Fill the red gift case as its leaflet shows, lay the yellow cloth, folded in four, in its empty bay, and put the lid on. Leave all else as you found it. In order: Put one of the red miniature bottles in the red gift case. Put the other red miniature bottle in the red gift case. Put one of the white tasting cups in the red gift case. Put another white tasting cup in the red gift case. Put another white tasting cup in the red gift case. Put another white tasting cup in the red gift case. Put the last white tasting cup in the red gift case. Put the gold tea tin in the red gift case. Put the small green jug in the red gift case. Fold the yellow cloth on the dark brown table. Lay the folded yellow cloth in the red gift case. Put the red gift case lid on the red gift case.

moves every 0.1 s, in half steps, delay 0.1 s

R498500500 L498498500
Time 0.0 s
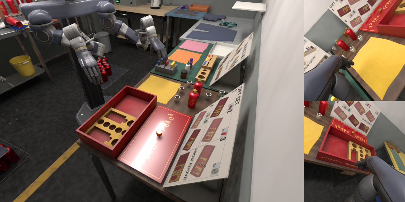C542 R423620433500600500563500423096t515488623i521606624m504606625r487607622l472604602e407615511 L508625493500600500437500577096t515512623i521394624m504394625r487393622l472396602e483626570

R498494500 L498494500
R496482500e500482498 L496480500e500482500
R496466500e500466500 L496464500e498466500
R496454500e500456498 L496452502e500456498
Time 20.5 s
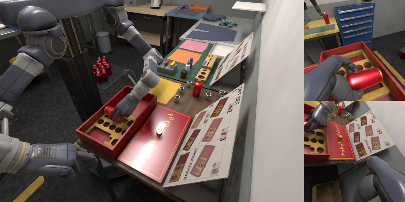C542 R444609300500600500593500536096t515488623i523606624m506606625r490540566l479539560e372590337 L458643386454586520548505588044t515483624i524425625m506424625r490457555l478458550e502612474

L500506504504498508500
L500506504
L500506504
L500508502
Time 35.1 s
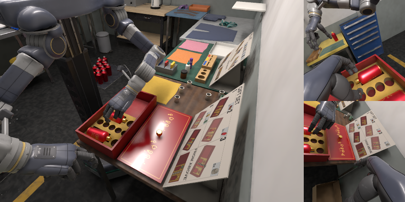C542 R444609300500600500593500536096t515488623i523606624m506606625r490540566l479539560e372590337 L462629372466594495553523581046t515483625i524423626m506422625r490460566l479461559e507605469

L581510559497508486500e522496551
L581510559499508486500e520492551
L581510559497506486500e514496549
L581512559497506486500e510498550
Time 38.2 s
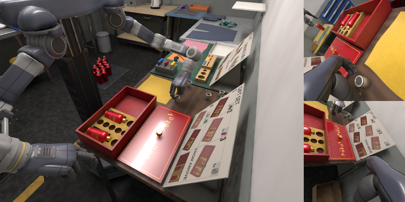C542 R444609300500600500593500536096t515488623i523606624m506606625r490540566l479539560e372590337 L537647425509599489575500566041t515481625i524425626m506425625r490460566l479461560e512602507

L498506502t500501500i500501500m500501500r500500501
Li500499500r500500501l500500501
Lt500497500i500504500m500503500
Li500505500m500504500
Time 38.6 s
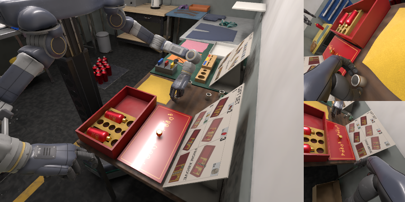C542 R444609300500600500593500536096t515488623i523606624m506606625r490540566l479539560e372590337 L537650425509599489575500566037t515479624i524428625m506427625r490460566l479461560e511603507

Lt500495500i500505500m500504500
Lt500496500i500505500m500504500
Lt500496500i500505500m500504500
Lt500496500i500505500m500504500
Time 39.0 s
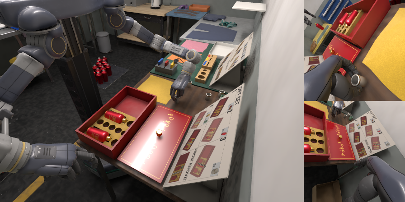C542 R444609300500600500593500536096t515488623i523606624m506606625r490540566l479539560e372590337 L537650425509599489575500566027t515474624i524433626m506431625r490460566l478461560e511603507

Lt500501500i500500499m500504500
Li500499500m500504501
Lt500497499i500502499m501500500
Lt501490498i499506499m500501499r500500499l500500499
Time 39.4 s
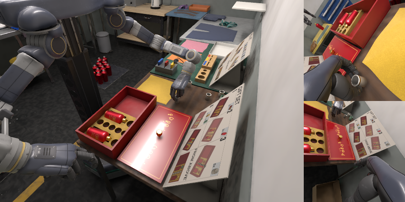C542 R444609300500600500593500536096t515488623i523606624m506606625r490540566l479539560e372590337 L537650425509599489575500566026t515475625i524434625m506435626r490460566l478461560e511603507

Lt501485497i499508499m500503498r500500497l501500497
Lt501487497i499507499m500505498
Lt501489497i499507498r500500497l501499497
Lr500500497l501499497
